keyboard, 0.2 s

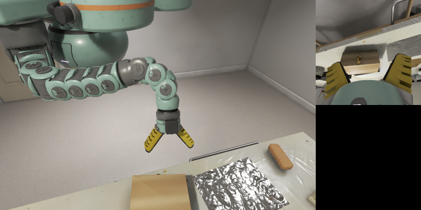R 41 424 318, 6 90 -42, 99 0 13, 87. Camera 521, 1 63 78, 100 -1 0

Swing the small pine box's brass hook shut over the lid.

> a1 r14 w10
